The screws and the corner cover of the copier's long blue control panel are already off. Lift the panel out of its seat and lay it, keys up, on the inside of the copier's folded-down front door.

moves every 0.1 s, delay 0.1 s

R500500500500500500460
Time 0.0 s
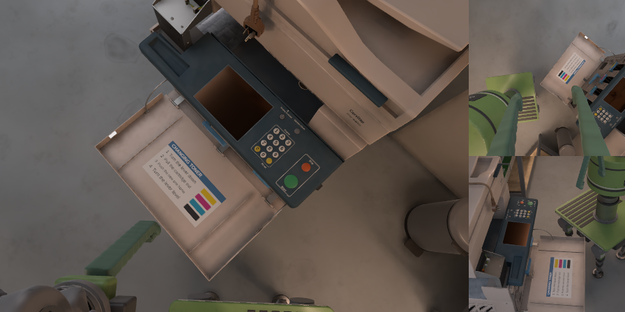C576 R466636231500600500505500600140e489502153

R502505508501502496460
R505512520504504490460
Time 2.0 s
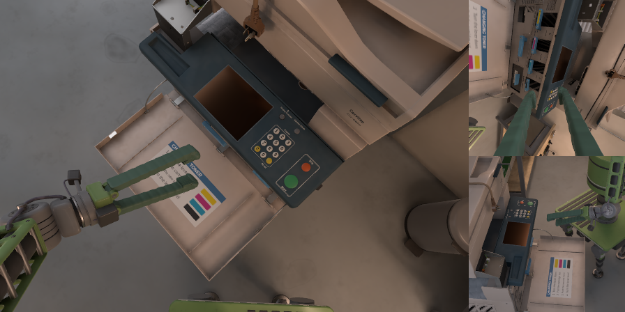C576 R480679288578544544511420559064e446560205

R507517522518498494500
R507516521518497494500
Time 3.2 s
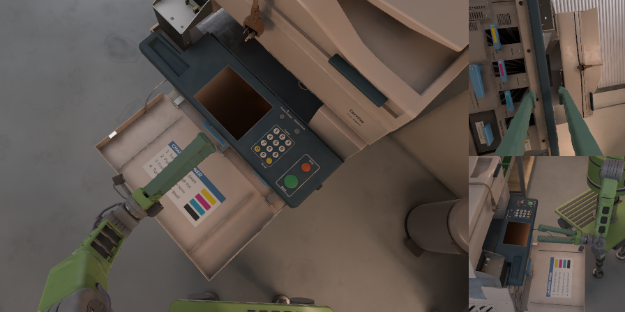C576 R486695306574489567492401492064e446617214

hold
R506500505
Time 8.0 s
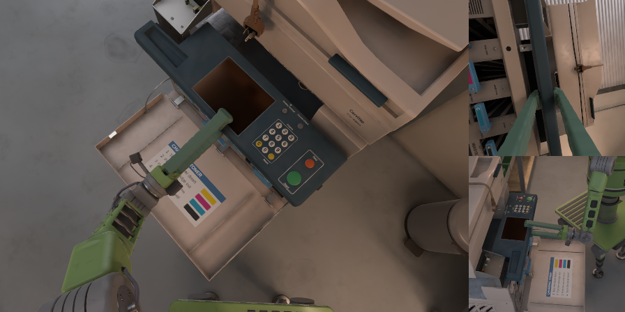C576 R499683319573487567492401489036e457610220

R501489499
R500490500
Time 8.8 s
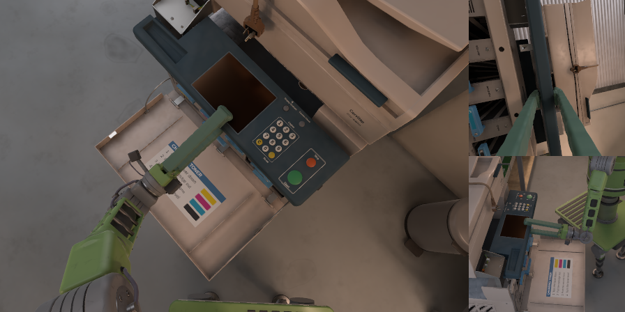C576 R499680319573483567490401487036e457609220

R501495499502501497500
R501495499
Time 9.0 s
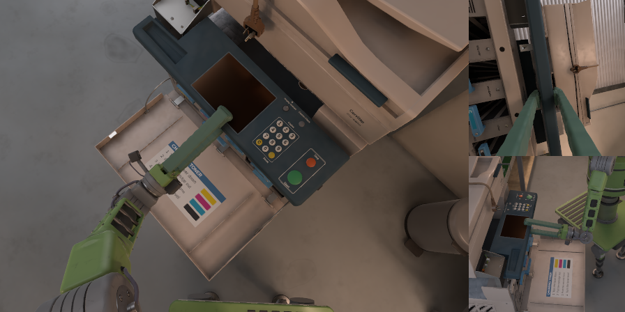C576 R499680319573484567490401487036e457609220

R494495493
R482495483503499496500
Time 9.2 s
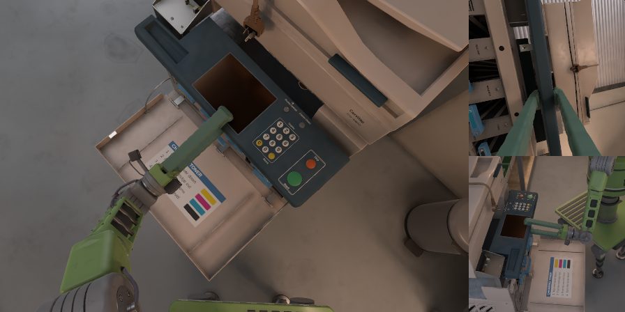C576 R499680319573484566490401487036e457609220

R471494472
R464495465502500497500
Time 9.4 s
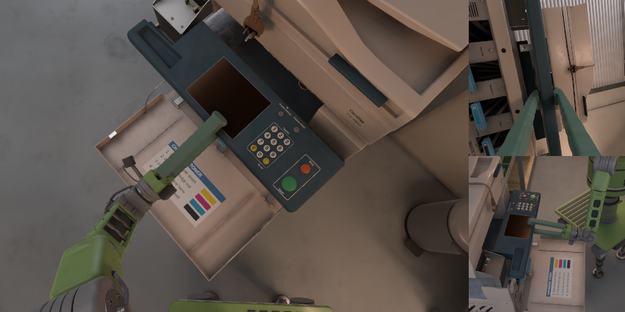C576 R494679314573483566489402486036e454608219

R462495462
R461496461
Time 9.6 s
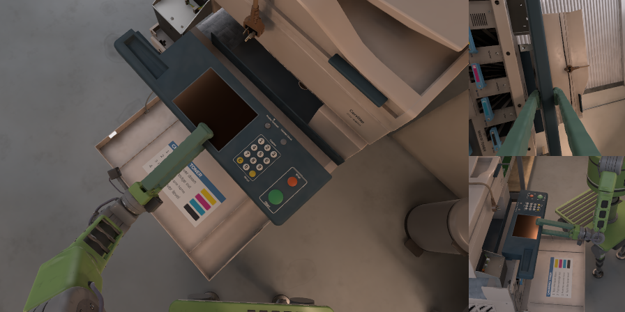C576 R485679306573483566490401487036e448606216

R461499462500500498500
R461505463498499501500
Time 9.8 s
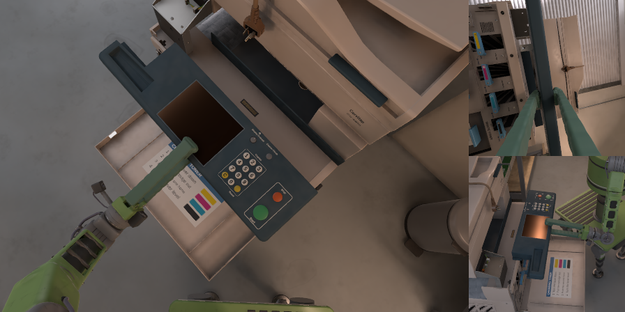C576 R477679298573484566490401487036e440605212

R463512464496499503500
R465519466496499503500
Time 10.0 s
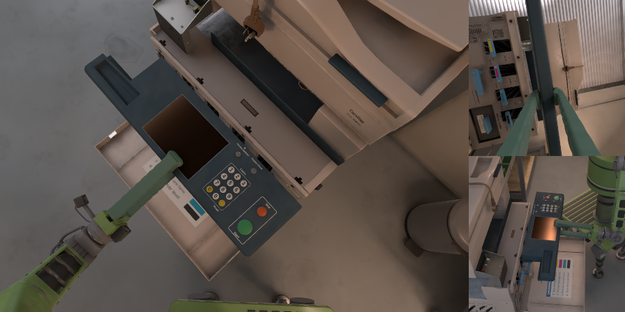C576 R468682290573490567494401491036e433602206

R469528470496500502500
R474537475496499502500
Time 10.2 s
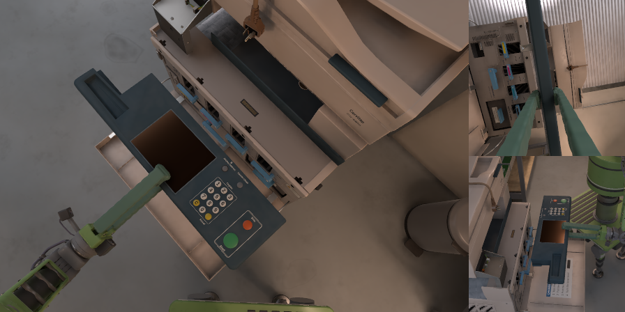C576 R460687283574497567499400496036e427600201

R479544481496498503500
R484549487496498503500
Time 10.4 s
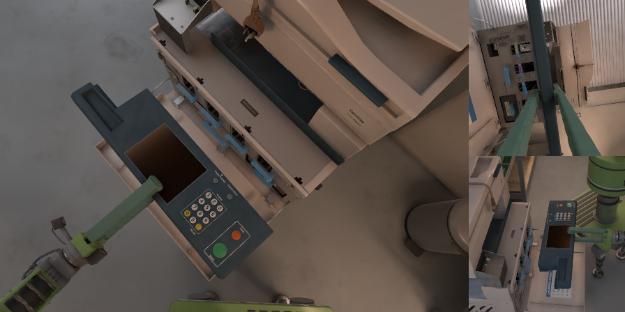C576 R456694279574501567502400500036e422604197

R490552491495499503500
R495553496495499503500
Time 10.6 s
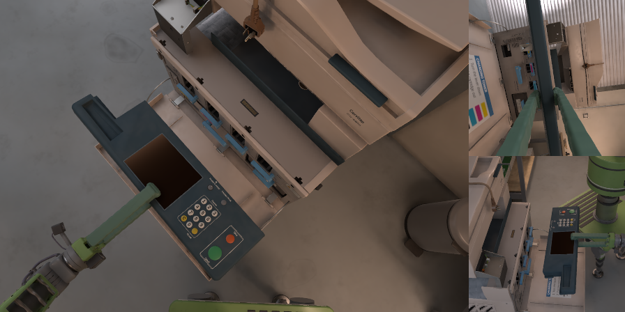C576 R451708276574509567508400505036e420610194

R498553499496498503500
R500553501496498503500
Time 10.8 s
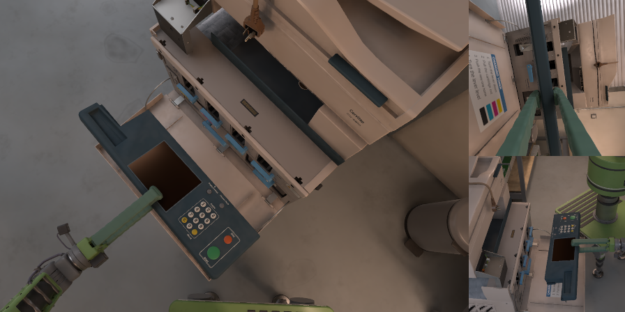C576 R450720275573516567513401510036e420617193

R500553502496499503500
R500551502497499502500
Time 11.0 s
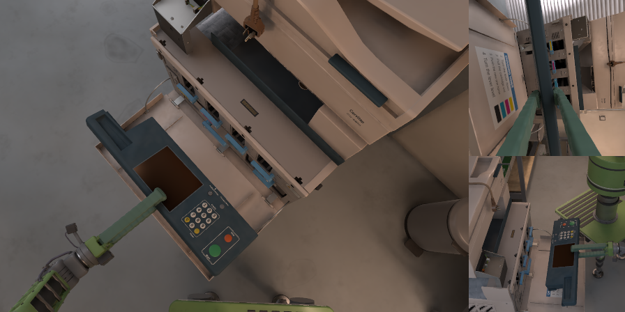C576 R449732276572522566517403515036e422625192

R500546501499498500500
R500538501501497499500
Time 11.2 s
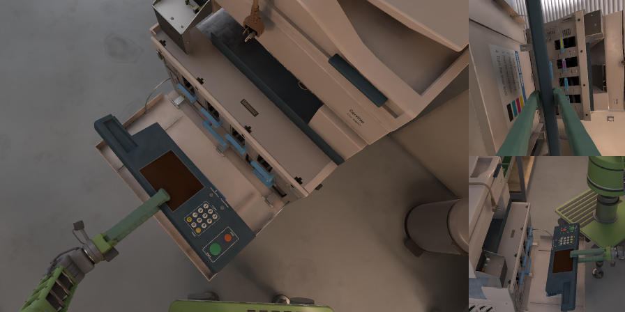C576 R449744276572527564520404518036e425635191

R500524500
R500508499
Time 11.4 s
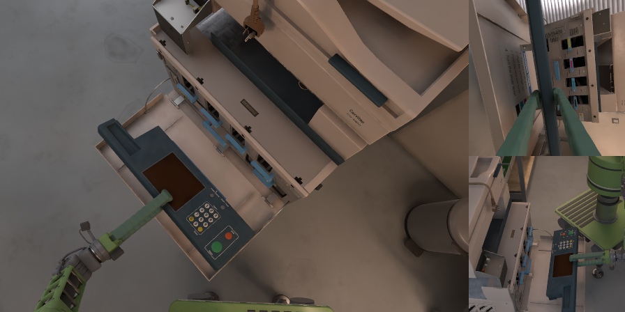C576 R449752277570527565520404518036e428645189

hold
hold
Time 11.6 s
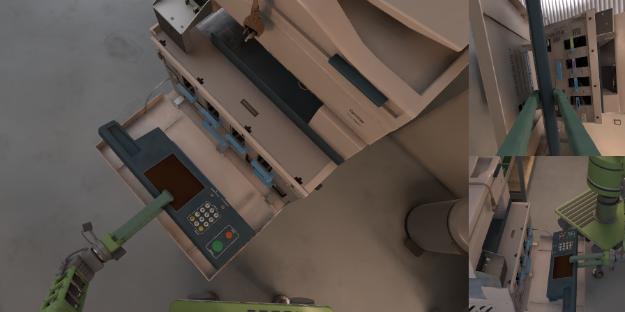C576 R449754277570528566520404518036e429649188

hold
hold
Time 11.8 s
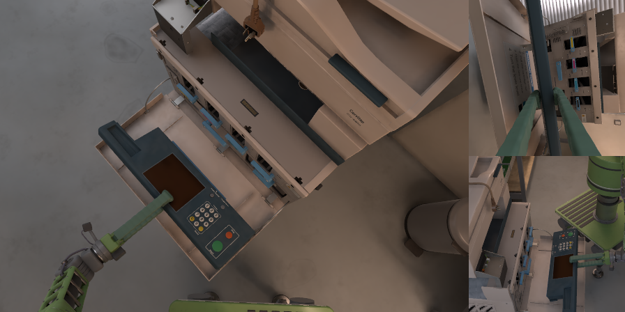C576 R449754277570528566520404519036e429648188

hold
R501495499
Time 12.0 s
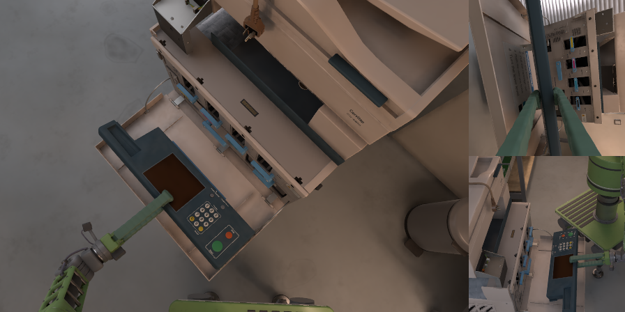C576 R449754277570528566520404519036e429649188

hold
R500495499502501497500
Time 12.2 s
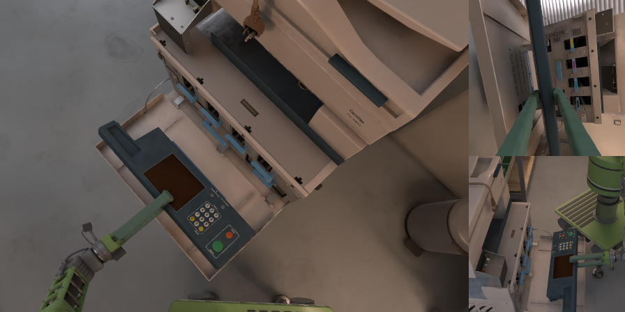C576 R449753277570528566520404519036e429648188

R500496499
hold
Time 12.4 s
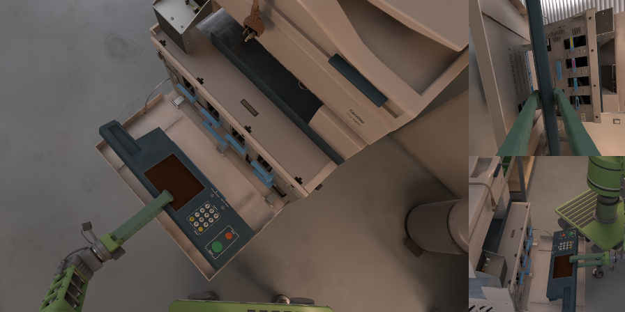C576 R449753277571527565520404519036e429649188

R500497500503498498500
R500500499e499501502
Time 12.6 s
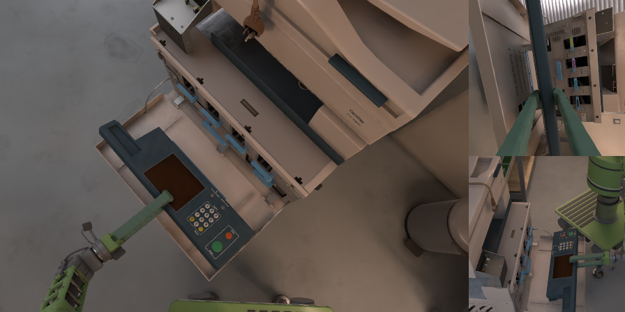C576 R449754277570527566520404518036e429649188

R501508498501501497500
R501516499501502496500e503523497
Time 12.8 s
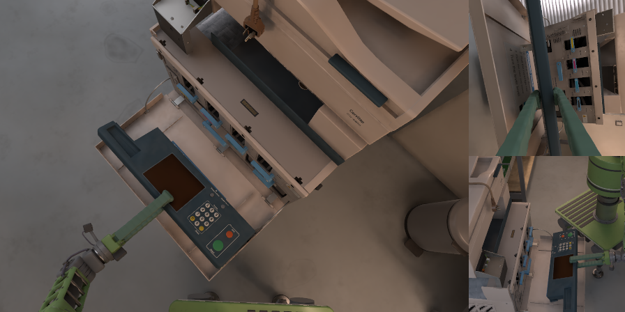C576 R449755277569528567521404519036e428648188

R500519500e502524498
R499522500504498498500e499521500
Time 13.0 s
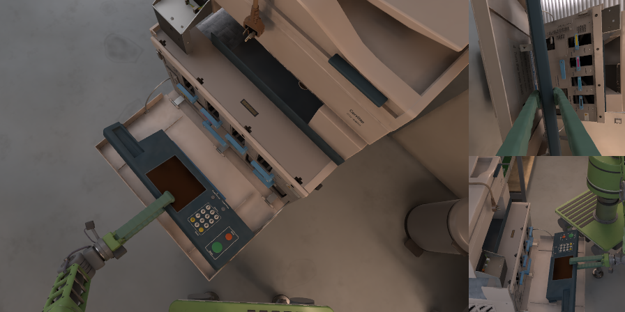C576 R450760277571529565521404520036e430654188

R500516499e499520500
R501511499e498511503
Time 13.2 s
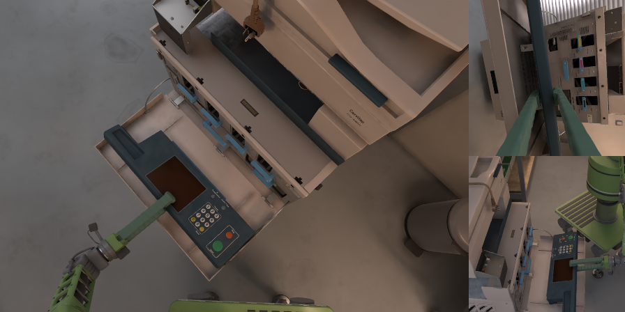C576 R449763277570527566519404519035e429659187

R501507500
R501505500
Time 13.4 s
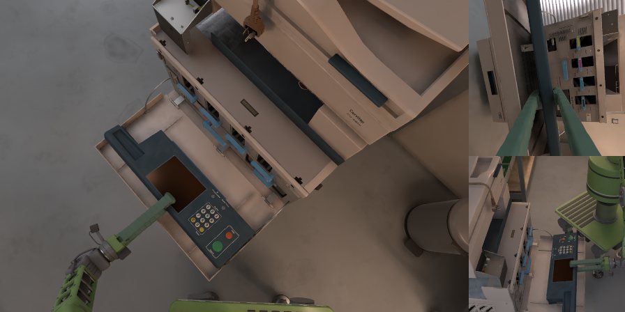C576 R449765276571522567516403516034e429664187

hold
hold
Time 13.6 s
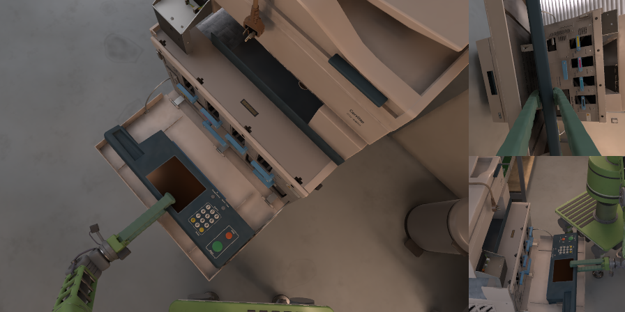C576 R449765276571523567516403516034e429665187

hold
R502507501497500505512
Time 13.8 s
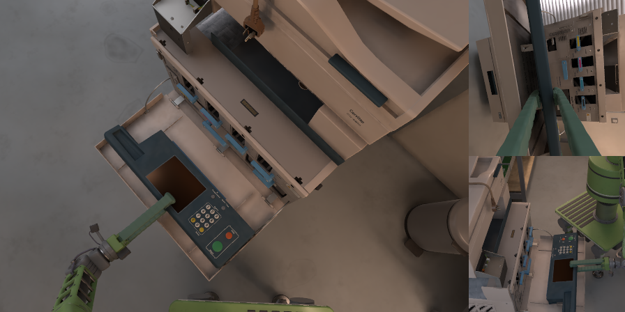C576 R449765276571523567516403516034e429665187

hold
hold
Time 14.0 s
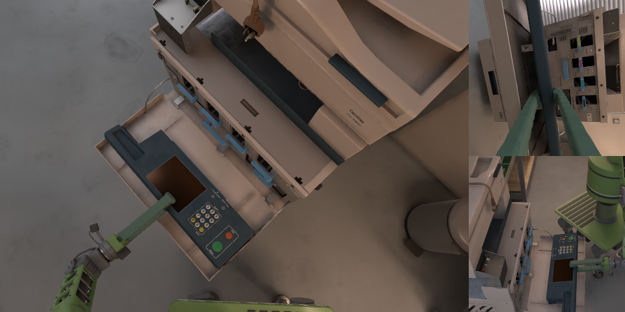C576 R449765277571525566518403517034e428663187

R502507500498500503500
hold
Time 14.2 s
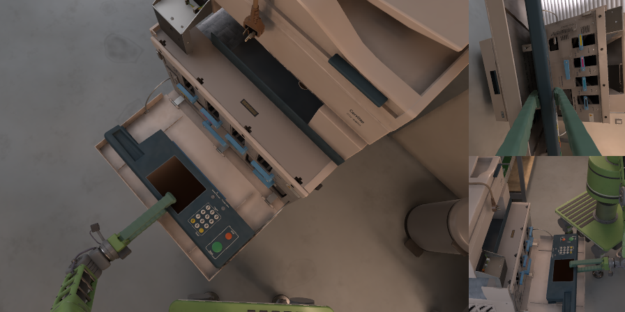C576 R450766277570526566519403517040e428663188

hold
R496500496
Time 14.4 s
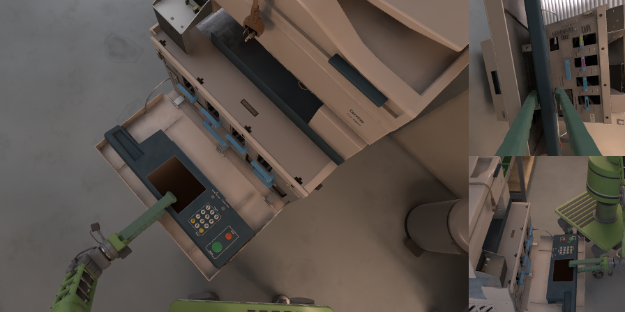C576 R450766277570527566520404518046e428661189

R488496488
R481490481
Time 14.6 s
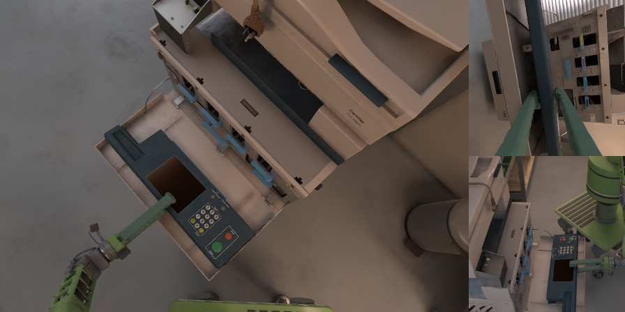C576 R448766276570527566520404518046e428661188

R476483477
R475474477500501500523
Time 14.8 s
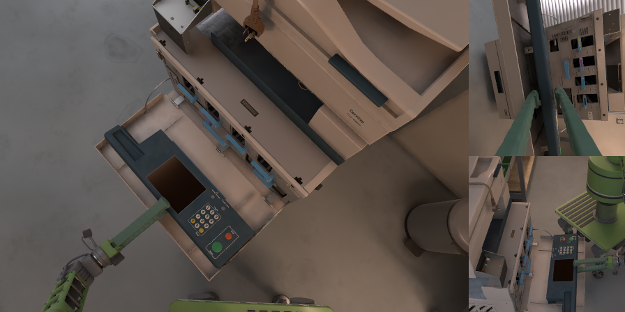C576 R445764272570527566520404519046e424658186

R478465479
R482462482
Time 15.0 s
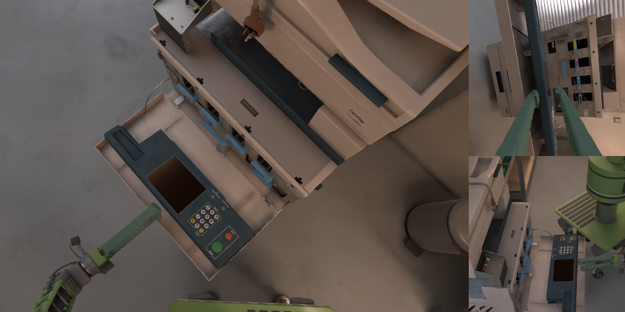C576 R438757266570528566520404518046e419652184

R485465486
R490475490
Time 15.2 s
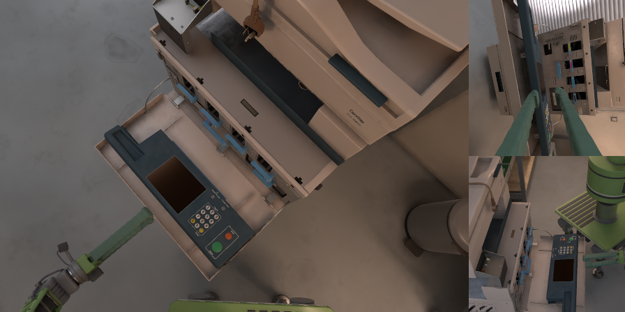C576 R435750263569528566521404518047e415642182

R496488496
hold
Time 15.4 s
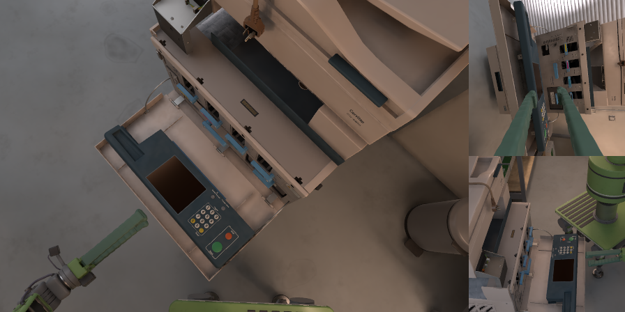C576 R432744261570528566521404519064e412636181

hold
hold
